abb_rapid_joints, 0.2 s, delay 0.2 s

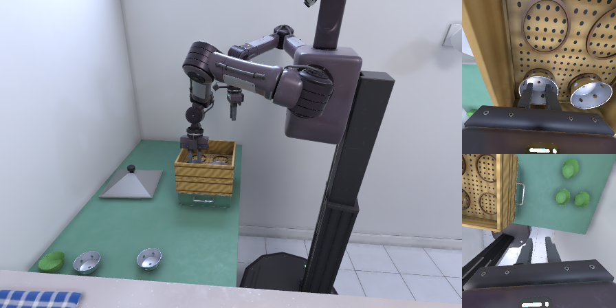R joints 121 52 -122 121 -75 12 125, 414 -226 287, 1 0 -100, 50 -87 0, 25. L joints 103 2 -130 82 -67 18 92, 480 77 167, -6 24 -97, -97 -26 -1, 25. Torso joints 847. Base. Camera 65 900 715, 26 -84 -47, -95 -32 3
T_ROB_R: MoveAbsJ [120.9,52.4,-122.0,120.9,-74.6,11.9,125.2], vmax, fine, tool0;
T_ROB_R: g_MoveTo 25.3;
T_ROB_L: MoveAbsJ [102.7,1.6,-129.9,82.1,-67.2,18.2,92.5], vmax, fine, tool0;
T_ROB_L: g_MoveTo 24.7;
Set_torso [846.7];
Set_base [0.0,0.0,0.0];

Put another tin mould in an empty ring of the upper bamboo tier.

T_ROB_R: MoveAbsJ [120.9,52.3,-121.9,120.9,-74.6,11.9,125.3], vmax, fine, tool0;
T_ROB_L: MoveAbsJ [108.7,6.7,-126.9,88.0,-70.4,20.1,91.5], vmax, fine, tool0;
Set_base [0.1,0.0,0.0];
